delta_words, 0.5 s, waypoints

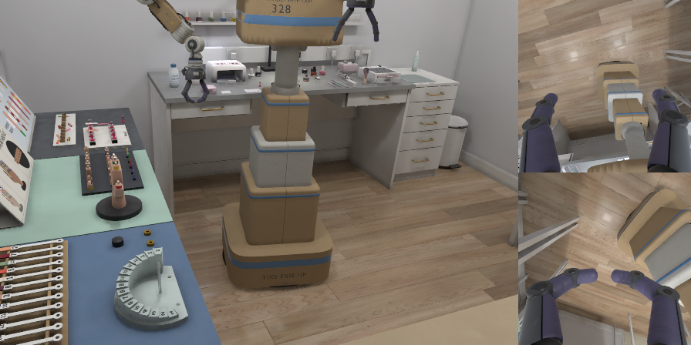R -234 558 1807, 3 99 -17, 74 9 66, 16, tips 0 -17 130, 0 16 130. L 341 226 1576, 0 100 0, -99 0 -17, 126, tips 0 75 146, 0 -74 147. Base. Camera 1412, 2 43 90, 100 -5 0

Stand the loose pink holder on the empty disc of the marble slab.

R left 40 up 13 away 57 tipaway 10 ccw 8 tipleft 2t500500501i500500500 L right 0 tipaway 0
